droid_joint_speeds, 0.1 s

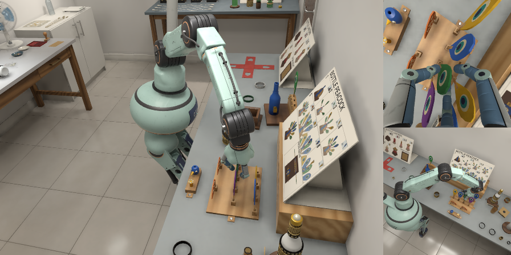R joints 56 50 72 16 68 -64, 336 -447 905, 0 27 -96, 100 0 0, 32, tips 0 -24 147, 20 12 147, -21 12 146. Torso joints 286. Base. Camera 400 -1211 1650, -23 77 -59, 97 23 -8

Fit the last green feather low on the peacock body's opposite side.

[0.07, -0.04, 0.09, -0.01, -0.03, -0.08, 0.83, 0.000, 0.025, -0.005, -0.030, -0.021, -0.010, 0.031, -0.015, -0.010, 0.000, 0.000, 0.000, 0.00]
